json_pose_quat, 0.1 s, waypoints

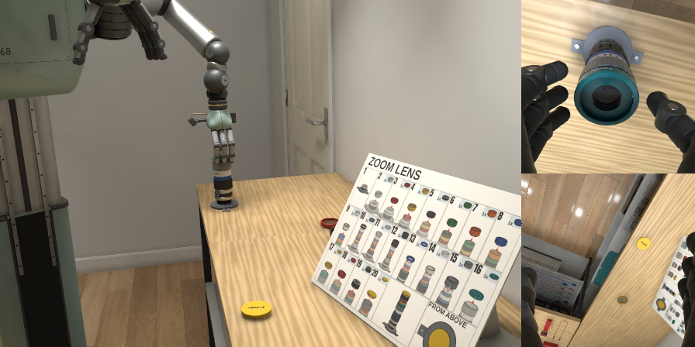R 514 45 1348, 0 0 -100, 0 100 0, 126, tips 0 -75 145, 23 74 147, 0 74 147, -23 74 147. L 84 550 1013, 0 -1 -100, -92 39 0, 70, tips 0 44 145, 23 -43 147, 0 -44 147, -23 -43 146. Base. Camera 1449 -395 1363, -76 61 -24, 64 77 -5
{"right": {"position": [0.514, 0.045, 1.348], "rotation": [0.001, 0.000, -1.000, 0.001], "gripper": 0.126, "thumb": [0.000, -0.075, 0.145], "index": [0.023, 0.074, 0.147], "middle": [0.000, 0.074, 0.147], "ring": [-0.023, 0.074, 0.147]}, "left": {"position": [0.084, 0.550, 1.013], "rotation": [0.002, 0.552, -0.834, 0.003], "gripper": 0.070, "thumb": [0.000, 0.044, 0.145], "index": [0.023, -0.043, 0.147], "middle": [0.000, -0.044, 0.147], "ring": [-0.023, -0.043, 0.146]}, "base": [0.000, 0.000, 0.000]}

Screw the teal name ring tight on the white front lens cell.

{"right": {"rotation": [0.000, 0.000, -1.000, 0.000]}, "left": {"position": [0.085, 0.549, 1.013], "rotation": [0.000, 0.653, -0.757, 0.003], "gripper": 0.071, "thumb": [0.000, 0.045, 0.145], "index": [0.023, -0.042, 0.147], "middle": [0.000, -0.044, 0.146], "ring": [-0.023, -0.042, 0.147]}, "base": [-0.001, 0.000, 0.000]}
